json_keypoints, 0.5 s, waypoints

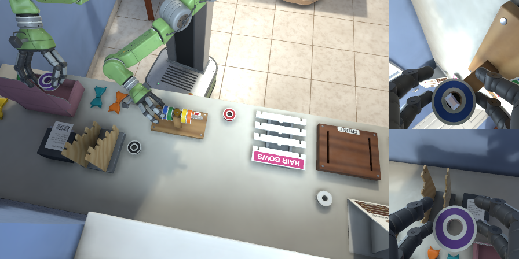R 715 -90 362, 62 26 -74, 39 -92 0, 51, tips 19 -34 147, 18 34 147, -18 35 147, -18 -34 146. L 587 197 107, 30 86 -42, -63 -16 -76, 52, tips 18 34 147, 18 -34 146, -18 -35 147, -18 34 147. Base. Camera 917 472 1013, -34 -13 -93, -39 92 1
{"right": {"points": [640.1, -121.2, 451.3, 700.6, -57.3, 362.3, 728.4, -123.1, 362.5], "thumb": [18.6, -33.7, 146.8], "index": [18.4, 33.7, 146.7], "middle": [-18.4, 34.8, 146.6], "ring": [-18.4, -34.2, 146.1]}, "left": {"points": [551.4, 94.5, 157.1, 564.5, 191.7, 79.1, 609.6, 203.1, 134.3], "thumb": [18.4, 34.2, 146.6], "index": [18.4, -33.9, 146.4], "middle": [-18.4, -34.6, 146.9], "ring": [-18.4, 34.5, 146.7]}, "base": [0.0, 0.0, 0.000]}

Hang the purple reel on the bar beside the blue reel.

{"right": {"points": [639.8, -120.9, 451.5, 700.3, -56.9, 362.5, 728.2, -123.1, 362.8], "thumb": [18.6, -34.4, 146.1], "index": [18.4, 33.8, 146.6], "middle": [-18.4, 26.8, 145.6], "ring": [-18.4, -27.2, 146.1]}, "left": {"points": [551.2, 94.4, 156.5, 556.1, 189.7, 68.6, 617.7, 205.1, 144.0], "thumb": [18.4, 49.9, 146.6], "index": [18.4, -49.6, 146.4], "middle": [-18.4, -47.2, 146.2], "ring": [-18.4, 48.1, 145.7]}, "base": [0.1, 0.3, 0.000]}
